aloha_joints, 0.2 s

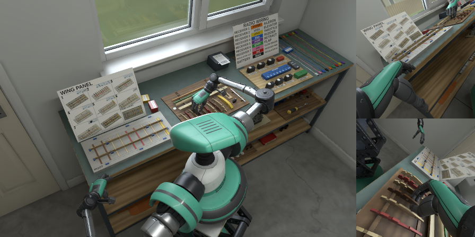R joints 85 108 -90 98 135 -73 -89, 329 -475 894, 2 8 -100, 38 92 8, 12, tips 15 33 125, 24 60 125, 6 60 125, -10 41 65, -21 39 60. L joints 48 85 -58 118 124 -36 -43, 423 205 873, -4 -36 -93, -62 74 -26, 96, tips 15 12 123, 21 -106 124, 4 -106 125, -13 -107 122, -28 -104 102. Torso joints 223. Base. Camera -156 567 2106, 34 -57 -75, -84 -55 4
[0.843, 1.485, -1.012, 2.059, 2.168, -0.628, -0.743, 1.00, 0.015, 0.012, 0.123, 0.021, -0.106, 0.124, 0.004, -0.106, 0.125, -0.013, -0.107, 0.122, -0.028, -0.104, 0.102, 1.492, 1.891, -1.576, 1.718, 2.363, -1.271, -1.559, 0.13, 0.015, 0.033, 0.125, 0.024, 0.060, 0.125, 0.006, 0.060, 0.125, -0.010, 0.041, 0.065, -0.021, 0.039, 0.060, 0.223, 0.000, 0.000, 0.000]

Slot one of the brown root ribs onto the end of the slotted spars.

[0.843, 1.485, -1.012, 2.059, 2.168, -0.628, -0.743, 1.00, 0.015, 0.012, 0.123, 0.021, -0.106, 0.124, 0.004, -0.106, 0.125, -0.013, -0.107, 0.122, -0.028, -0.104, 0.102, 1.488, 1.888, -1.586, 1.716, 2.364, -1.259, -1.568, 0.01, 0.015, 0.040, 0.125, 0.024, 0.055, 0.125, 0.006, 0.055, 0.125, -0.010, 0.041, 0.065, -0.021, 0.039, 0.060, 0.223, 0.000, 0.000, 0.000]
